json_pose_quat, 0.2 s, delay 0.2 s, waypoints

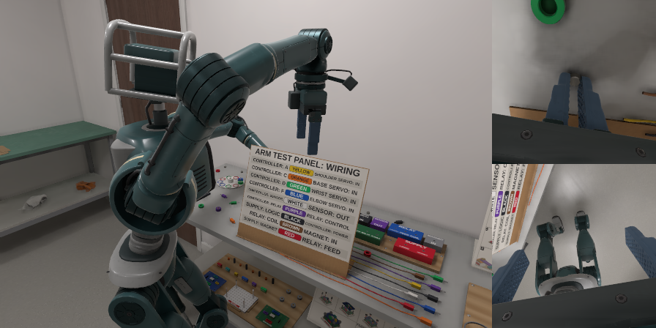R 393 -137 485, 0 0 -100, 0 -100 0, 110. L 390 279 17, -10 -13 -99, 77 -64 1, 11. Base. Camera 229 -815 701, 3 93 -37, 100 -4 0
{"right": {"position": [0.393, -0.137, 0.485], "rotation": [0.000, 1.000, 0.000, 0.000], "gripper": 0.110}, "left": {"position": [0.390, 0.279, 0.017], "rotation": [0.037, 0.903, 0.421, -0.074], "gripper": 0.011}, "base": [0.000, 0.000, 0.000]}

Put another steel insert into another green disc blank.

{"left": {"position": [0.390, 0.289, 0.047], "rotation": [0.037, 0.903, 0.422, -0.073], "gripper": 0.000}}
